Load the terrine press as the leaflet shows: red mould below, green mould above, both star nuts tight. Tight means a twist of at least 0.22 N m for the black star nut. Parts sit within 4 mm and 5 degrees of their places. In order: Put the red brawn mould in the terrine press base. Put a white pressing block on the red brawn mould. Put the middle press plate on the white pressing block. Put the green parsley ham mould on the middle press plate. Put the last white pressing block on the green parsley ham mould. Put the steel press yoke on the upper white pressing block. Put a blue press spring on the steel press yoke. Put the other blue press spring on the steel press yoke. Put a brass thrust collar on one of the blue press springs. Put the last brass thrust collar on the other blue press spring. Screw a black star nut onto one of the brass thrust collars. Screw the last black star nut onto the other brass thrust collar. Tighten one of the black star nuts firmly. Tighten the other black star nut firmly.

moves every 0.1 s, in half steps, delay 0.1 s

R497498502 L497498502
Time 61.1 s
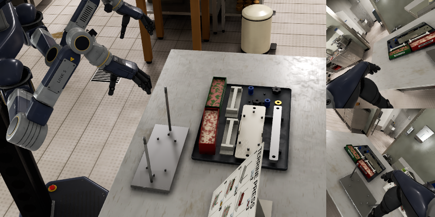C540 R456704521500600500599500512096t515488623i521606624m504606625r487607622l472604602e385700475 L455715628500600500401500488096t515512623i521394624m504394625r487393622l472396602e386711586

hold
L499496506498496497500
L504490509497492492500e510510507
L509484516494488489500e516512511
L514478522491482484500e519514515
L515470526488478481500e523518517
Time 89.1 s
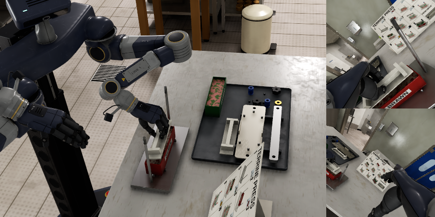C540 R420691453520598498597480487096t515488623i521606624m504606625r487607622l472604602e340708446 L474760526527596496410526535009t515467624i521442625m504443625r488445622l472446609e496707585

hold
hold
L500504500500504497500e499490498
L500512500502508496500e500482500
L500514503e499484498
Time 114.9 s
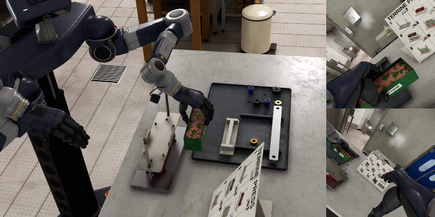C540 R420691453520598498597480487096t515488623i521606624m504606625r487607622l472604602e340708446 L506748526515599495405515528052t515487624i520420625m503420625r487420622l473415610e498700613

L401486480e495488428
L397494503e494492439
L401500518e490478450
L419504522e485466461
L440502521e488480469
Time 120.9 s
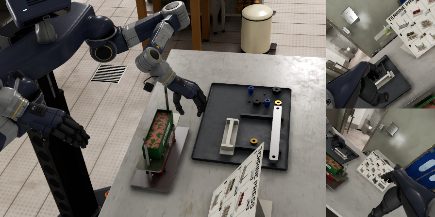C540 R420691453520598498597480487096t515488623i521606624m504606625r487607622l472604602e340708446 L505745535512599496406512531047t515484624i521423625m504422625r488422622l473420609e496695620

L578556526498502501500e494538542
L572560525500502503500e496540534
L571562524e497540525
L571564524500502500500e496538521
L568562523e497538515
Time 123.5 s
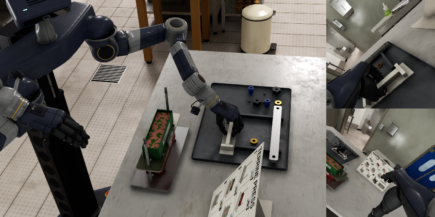C540 R420691453520598498597480487096t515488623i521606624m504606625r487607622l472604602e340708446 L539781545509599497407510534015t515469624i521441626m504437625r488444621l473440609e494719633

Lt500500499i500501500m500504501r500499500l500504500
Lt500500499m500504500l500504500
Lm500505500l500504500
Lm500506499
Lm500505500
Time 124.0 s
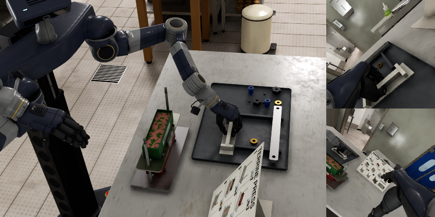C540 R420691453520598498597480487096t515488623i521606624m504606625r487607622l472604602e340708446 L539781545510599497407510534012t515470624i521442626m504444626r488443622l472446609e494719633

Lt500494499i500504499m500500499r500501500
Lt501488497i500507497m500501498
Lt501484496i500508497m501502498r500502499
L498496501m501504498e502492499
L498474501i499508497e501478504
L496446501i499509497e501468504
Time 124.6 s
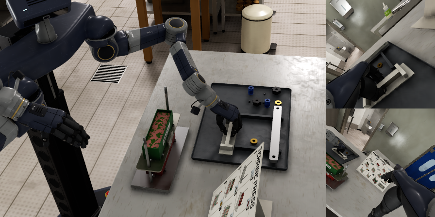C540 R420691453520598498597480487096t515488623i521606624m504606625r487607622l472604602e340708446 L539781545509599497407510534009t515468624i522443625m504444625r488444621l472447609e494719633

L484424495e503460498
L469412483500500497500e504452489
L451418469501500494500e507454477
L436432459501500494500e510464464
L426442453499500496500e512470456
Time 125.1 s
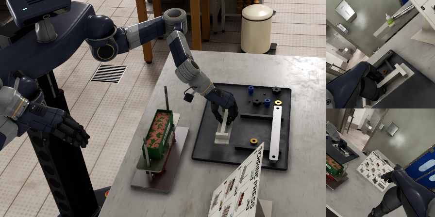C540 R420691453520598498597480487096t515488623i521606624m504606625r487607622l472604602e340708446 L533762541512599497407512534009t515468624i521443625m504444625r488445621l472447609e495707631

L426444453500500493500e511466449
L426444453500502493500e508464438
L426444453501502494500e506464435
L422448457501500494500e502464430
L416454463500500493500e499468433
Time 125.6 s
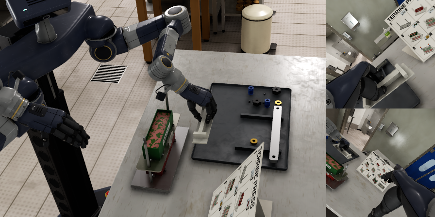C540 R420691453520598498597480487096t515488623i521606624m504606625r487607622l472604602e340708446 L513747527518598497408518535009t515468624i521443625m504444625r488445621l472447609e497698616

L409466479500500493500e496474435
L401478495500500493500e493476438
L400492511500500493500e491482442
L403502521501500494500e491490442
L419506522500500497500e490494447
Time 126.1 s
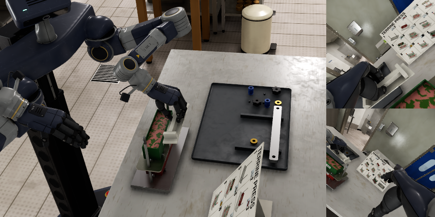C540 R420691453520598498597480487096t515488623i521606624m504606625r487607622l472604602e340708446 L487739522525597496410525535009t515468624i521443625m504444625r488445621l472447609e496690598

L441506518500500497500e489494456
L467506513
L488502507
hold
hold
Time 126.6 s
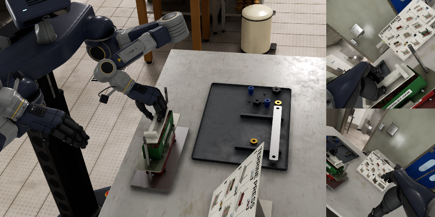C540 R420691453520598498597480487096t515488623i521606624m504606625r487607622l472604602e340708446 L474740526528596496410527535009t515468624i521443625m504444625r488445621l472447609e494689588

hold
hold
L500506503498500501500e500498503
L501514502496498501500e501494504
L502516503496498501500e498492504
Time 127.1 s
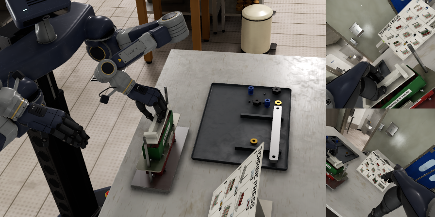C540 R420691453520598498597480487096t515488623i521606624m504606625r487607622l472604602e340708446 L474741526527596496410527534009t515468624i521443625m504444625r488445621l472447609e494689589

L500514503e496488501
L497510500
L495504496
L497504500496500501500
L496504505492500503500
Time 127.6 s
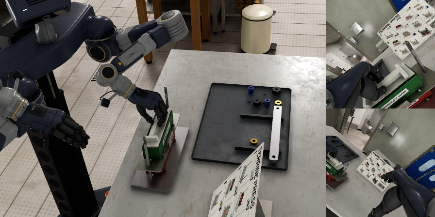C540 R420691453520598498597480487096t515488623i521606624m504606625r487607622l472604602e340708446 L474745525527596494410527533009t515468624i521443625m504444625r488445621l472447609e493687588

L493504508494500502500
L490502507497500502500
L496506505503500510500t502486495
L504510502506500521500
L511512501507500525500
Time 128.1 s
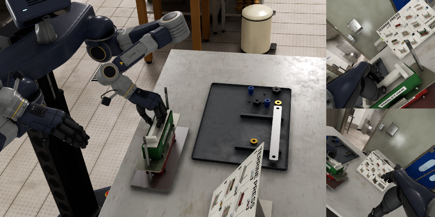C540 R420691453520598498597480487096t515488623i521606624m504606625r487607622l472604602e340708446 L473747525520598493408521533009t515467624i521443626m504444625r488444621l472447609e494690590

L512508503505500524500
L507502502503500513500
hold
hold
L500500503500500500500t501489497i499507498m500503499r500500501
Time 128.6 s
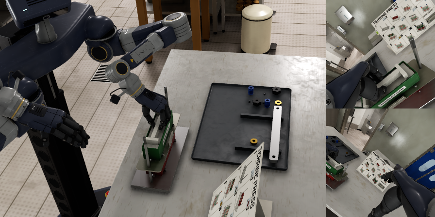C540 R420691453520598498597480487096t515488623i521606624m504606625r487607622l472604602e340708446 L474748525507600496406508533009t515468624i521443625m504444625r488445621l472447609e496694596

Lt500496499i500502499m500501499r500500501
Lt500501500i500499500m500499500r500499500l500499500
L500496503t500502500i500498500m500498500r500498499l500497500e498492501
L501472504t500503500i500497500m500497500r500496499l500496500e495480506
L506446505t500504500i500496500m500496500r500495500l500495500e495476516
L539444511t500511500i500487500m500486500r500487500l500483500e498480544
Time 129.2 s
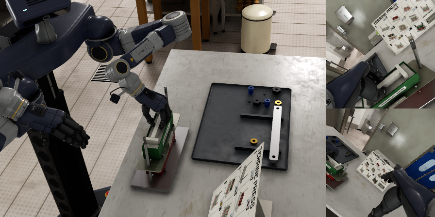C540 R420691453520598498597480487096t515488623i521606624m504606625r487607622l472604602e340708446 L475746525506600496406508533014t515471624i521441626m504442625r488442621l472444609e496692597

L575456516t500518500i500480500m500481500r500484501l500475501
L597476519501498502500t500518500i500479500m500478500r500481501l499477501
L606496520t500511500m500486500r500487500l500486500
L606510517500498500500r500490500l501493499e502524559
L603520517e500524546
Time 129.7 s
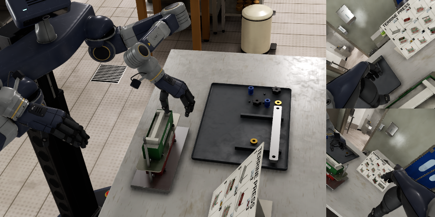C540 R420691453520598498597480487096t515488623i521606624m504606625r487607622l472604602e340708446 L495737529506600497406506533060t515491624i521416626m504417625r488419622l471415610e496692612

L602526518500498500500r500497500e501530537
L599534517500496500500e502532529
L599540517e502532519
L598544516e503534513
L597544514500498500500e504532505
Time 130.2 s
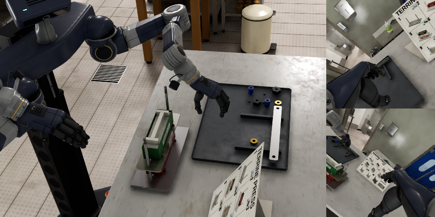C540 R420691453520598498597480487096t515488623i521606624m504606625r487607622l472604602e340708446 L524745533505600498405505531062t515492624i521415626m504415625r488414622l473412609e496700622

L597546514e505532494
L597546514499498498500e506532488
L594546514499498498500e507534482
L594546514502498499500e506534475
L597546514e507530467
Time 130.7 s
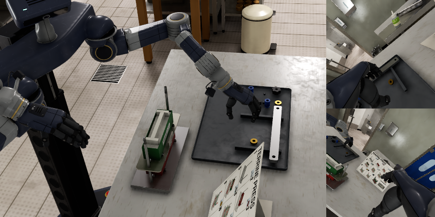C540 R420691453520598498597480487096t515488623i521606624m504606625r487607622l472604602e340708446 L551757537504600498404504529062t515492624i521415626m504415625r488414622l473412609e497709621

L595544513499498498500e507528460
L591542511
L576536510500498500500
L556528507
L530514503
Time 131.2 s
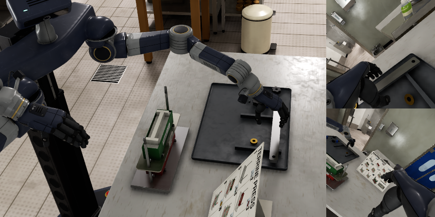C540 R420691453520598498597480487096t515488623i521606624m504606625r487607622l472604602e340708446 L577770541503600499404503527062t515492624i521415626m504415625r488414622l473412609e499717610

L509504498
hold
L497498500
hold
hold
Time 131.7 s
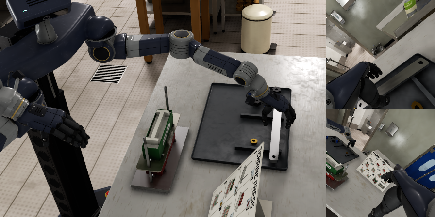C540 R420691453520598498597480487096t515488623i521606624m504606625r487607622l472604602e340708446 L581772542504600499404504527062t515492624i521415626m504415625r488414622l473412609e499718607

hold
hold
L497498500
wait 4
Le498518494
Le497530492
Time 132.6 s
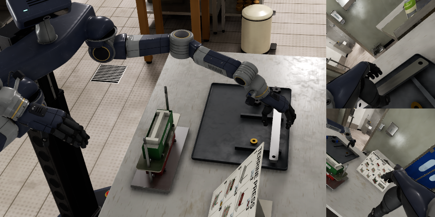C540 R420691453520598498597480487096t515488623i521606624m504606625r487607622l472604602e340708446 L581772541504600499404504527062t515492624i521415626m504415625r488414622l473412609e499718607

Le495528494
Le496528491
hold
hold
Lt500498500m500501500r500501500l500501500
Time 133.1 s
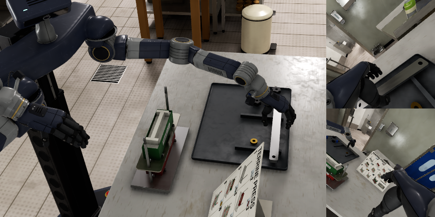C540 R420691453520598498597480487096t515488623i521606624m504606625r487607622l472604602e340708446 L581772541504600499404504527062t515492624i521415626m504415625r488414622l473412609e498725606

Lt500494500i500504500m500505500r500505500l500505500
L497502502
L496516501t500495500i500504500m500505500r500505500l500504500
L496532501t500496500i500505500m500505500r500505500l500504500
L497540500500500497500t500496500i500505500m500505500r500505500l500504500
L497536500t500496500i500505500m500505500r500505500l500504500
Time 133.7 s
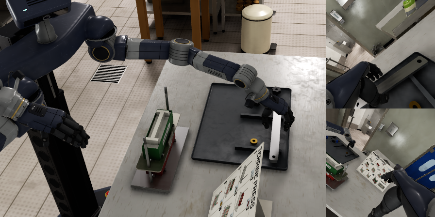C540 R420691453520598498597480487096t515488623i521606624m504606625r487607622l472604602e340708446 L580775541503600499404504527050t515485624i521420626m504422625r488421622l473419609e498727606

L496522501t500496500i500506500m500505500r500505500l500504500
Lt500496500i500506500m500505500r500506500l500504500
Lt500496500i500506500m500505500r500506500l500504500
L500498503t500496500i500506500m500505500r500506500l500504500
Lt499496500i500506500m500505500r500506500l500504500
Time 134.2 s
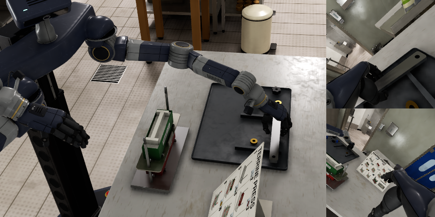C540 R420691453520598498597480487096t515488623i521606624m504606625r487607622l472604602e340708446 L580781541505600499404505527035t516479624i521429626m504430625r488430622l473425609e497730605

Lt499496500i500507500m500505500r500506500l500505500
Lt500496500i500501499m500499500r500501499l500505500
Lt500499500i500504499m500501500r500502499l500507500
Lt501486496i499510497m500504498r500503499l500507500
Lt503473491i499518495m500509497r500504499
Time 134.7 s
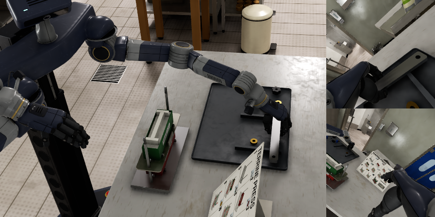C540 R420691453520598498597480487096t515488623i521606624m504606625r487607622l472604602e340708446 L581781541505600499404505527028t515476625i521433626m504432626r487434622l473433609e497729605

Lt504465486i499522492m500510496r501506498
hold
Lt504466486i499522492m500511496l500501500
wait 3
L497472502
L491444502
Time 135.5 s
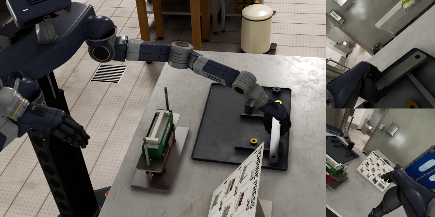C540 R420691453520598498597480487096t515488623i521606624m504606625r487607622l472604602e340708446 L581781541505600499404505528024t515473624i521434626m504434625r488434622l473439609e497730605

L472416493
L442404487
L420416481t501466486i499523492m501509497r500503499
L411432480e501478524
L409440479e500478520
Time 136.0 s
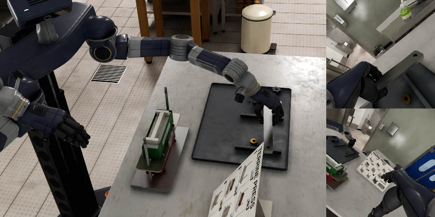C540 R420690453520598498597480487096t515488623i521606624m504606625r487607622l472604602e340708446 L570763538505600499404505527024t517473624i520434626m504435625r488436621l473439609e498724612

L409440479e502478509
L407442478e503474500
L407440478t500466485e504472492
L406440479e503474488
L406440479e504470482
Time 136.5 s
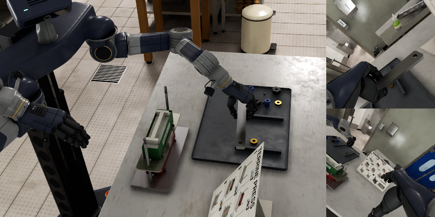C540 R420691453519598498597480487096t515488623i521606624m504606625r487607622l472604602e340708446 L545749532505600499404505527024t516473624i519434626m504435625r488436621l473439609e498718615

L407440478e504468479
L407440478e501466469
L407440478e502464463
L407442478e501468459
L406442479500502500500e497446460
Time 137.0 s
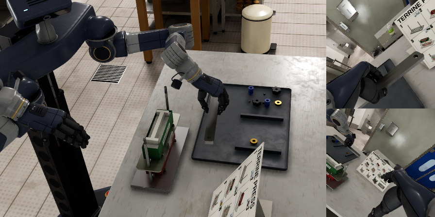C540 R420691453520598498597480487096t515488623i521606624m504606625r487607622l472604602e340708446 L520735526505600499404505527024t516473624i519434626m504435626r488436621l473439609e499710609

L404442480t500466486m500510496r500503500e490418467
L401452490e483406478
L398462498e479418476
L396478509i501523491r500505499e485452471
L398492518500500503500e490478467
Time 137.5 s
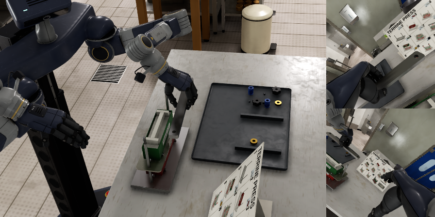C540 R420691453520598498597480487096t515488623i521606624m504606625r487607622l472604602e340708446 L494724522506600499404506528024t515473624i519434626m503435626r487435622l473439609e496691600

L416498519e493488470
L438500517e493494475
L464498512i498521492r501506498e496496485
L485494507e498496494
hold
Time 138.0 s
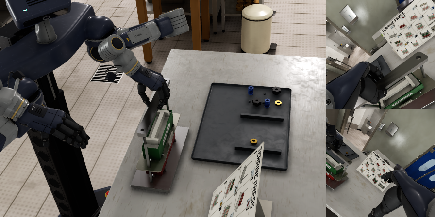C540 R420691453520598498597480487096t515488623i521606624m504606625r487607622l472604602e340708446 L474724525505600499404505528024t514474624i522435626m504435626r487435622l473439609e494687593

hold
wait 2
L498494504
hold
hold
L501498504e498496504
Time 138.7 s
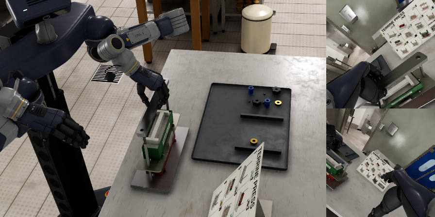C540 R420691453520598498597480487096t515488623i521606624m504606625r487607622l472604602e340708446 L473724525505600499404505528024t514474624i522435626m504435626r488435622l473439609e494687593

L502504503e496490505
L501506502503498500500e498492501
L500506503e499500496
L497506502e502504499
L497504502e502504499
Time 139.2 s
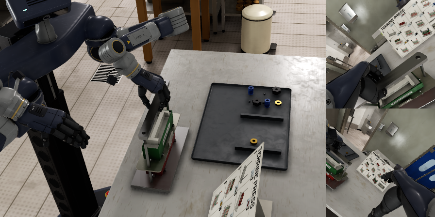C540 R420691453520598498597480487096t515488623i521606624m504606625r487607622l472604602e340708446 L474727525504600501404504527024t514474624i522435626m504435626r488435622l473439609e494686593

L498500504e501502502
L501498504e500498503
L502498503e499494506
Le498488507
L498498504
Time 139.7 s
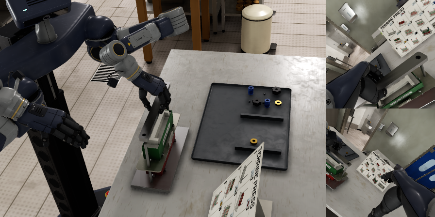C540 R420691453520598498597480487096t515488623i521606624m504606625r487607622l472604602e340708446 L474729525504600501404504527024t514474624i522435626m504435626r488435622l473439609e494686594

L498500504
L498502504
L498502504
L497500502
Lt503465486m501511495
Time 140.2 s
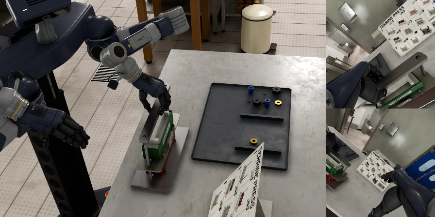C540 R420691453520598498597480487096t515488623i521606624m504606625r487607622l472604602e340708446 L474731525504600501404504527024t514474624i522435626m504435626r488435622l473439609e494686594

hold
hold
L498514504e501504502
L498534504e506514501
L499542506e506520498
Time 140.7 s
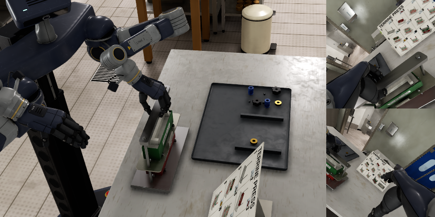C540 R420691453520598498597480487096t515488623i521606624m504606625r487607622l472604602e340708446 L474735525504600501404504527024t515474624i522435626m504435625r488435622l473439609e494687594

L500538503e506518498
L498530504e503512498
L498518504
L498506504
hold
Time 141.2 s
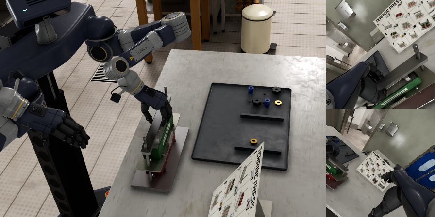C540 R420691453520598498597480487096t515488623i521606624m504606625r487607622l472604602e340708446 L474744525504600501404504527024t515474624i522435626m504435625r488435622l473439609e495691593

hold
L498500504t501481495i499511497m500505498r500503499
Lt499500500i500501500m500501500r500501500
Lt500501500i500498500m500498500r500498500l500498500
Lt500502500i500497500m500497500r500497500l500497500
Lt500503500i500497500m500496500r500496500l500495500
Lt500506500i500493500m500493500r500492500l500488500
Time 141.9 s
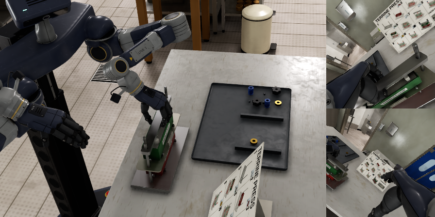C540 R420691453520598498597480487096t515488623i521606624m504606625r487607622l472604602e340708446 L474744525504600501404504527029t515477624i521433626m504433626r488433622l473437609e495692593

Lt500507500i500491500m500492500r500491499l499485500
Lt501504500l500489500
Li500497500
Li500500499
hold
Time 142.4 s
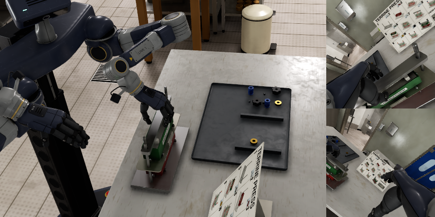C540 R420691453520598498597480487096t515488623i521606624m504606625r487607622l472604602e340708446 L474744525504600501404504527045t515483624i521424625m504424626r487423621l472421609e495692593

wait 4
Le506526495
hold
hold
L500498503
hold
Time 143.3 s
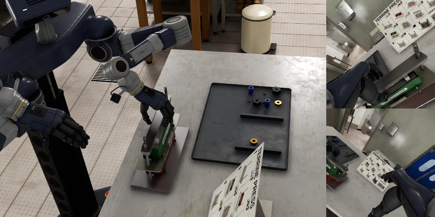C540 R420691453520598498597480487096t515488623i521606624m504606625r487607622l472604602e340708446 L474744525504600501404504527045t515483624i521424625m504423626r487423621l472421609e496695592

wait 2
L500474503t500506500i500493500m500493500r500494500l500493500e493470508
L504450505t500507500i500492500m500492500r500492500l501495500e488448517
L526438508t500506500l500495500
L550440510l500497500
L560458509e507506542
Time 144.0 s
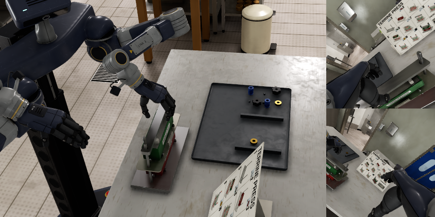C540 R420691453520598498597480487096t515488623i521606624m504606625r487607622l472604602e340708446 L477735526505600501404504527058t515489625i521416625m504416626r487416621l473415610e495688596

L554478509e507514532
L530490507e505512516
L508496504e502502506
hold
hold
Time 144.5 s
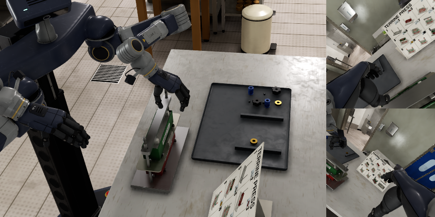C540 R420691453520598498597480487096t515488623i521606624m504606625r487607622l472604602e340708446 L488729527504600501404504527060t515490625i521416625m504416626r487415621l472413610e496689603

hold
Lt500503500i500497501m500499500r500501500
Lt500509500i501489501m501493500r500515496l501507500
Lt500516500i501486501m501486501r501535481l504531494
Lt500518499i502484498m502482500r502541457l506547473
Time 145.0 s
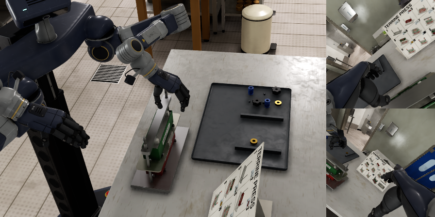C540 R420691453520598498597480487096t515488623i521606624m504606625r487607622l472604602e340708446 L487729527504600501404504527067t515494625i522411626m504413626r487420620l473415610e496689603

Lt500512498i501490498m502486499r502525453l505536455
Lm501492499r501508469l502514462
hold
Lr500500497l500498494
Lr500500498l500499497
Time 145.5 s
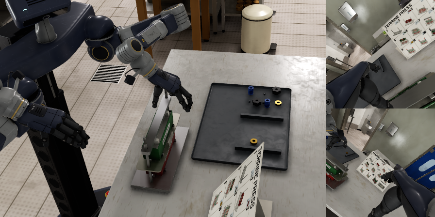C540 R420691453520598498597480487096t515488623i521606624m504606625r487607622l472604602e340708446 L487729527504600501404504527096t515512623i523395625m506394625r490460568l479462564e496689603

Ll500499497e507524492
Le512548483
Ll501500499e511554479
Le507544480
hold
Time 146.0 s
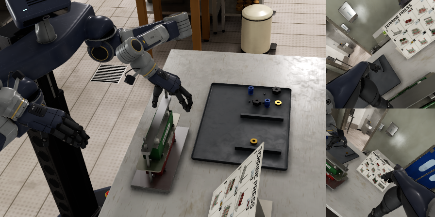C540 R420691453520598498597480487096t515488623i521606624m504606625r487607622l472604602e340708446 L487729527504600500404504527096t515512623i523395624m506394626r490460566l479460560e497697600

hold
hold
hold
hold
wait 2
L522506519t500494502i500503501m500502500e500488536
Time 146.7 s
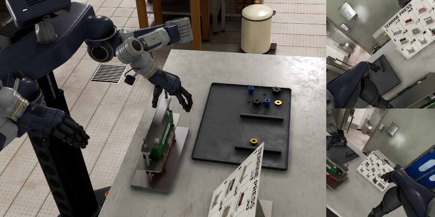C540 R420691453520598498597480487096t515488623i521606624m504606625r487607622l472604602e340708446 L487729527504600501404504527096t515512623i523395624m506394626r490460566l479461560e498699599

L547514535t500484502i500511501m500511500e496474571
L569518551t500485501i500512501m500512500e493482593
L582524561i500510500m500511500e493512596
L584528564500502500500t500493499i501510500m500512500e491530593
L583530565i500510500m500512500e485536589
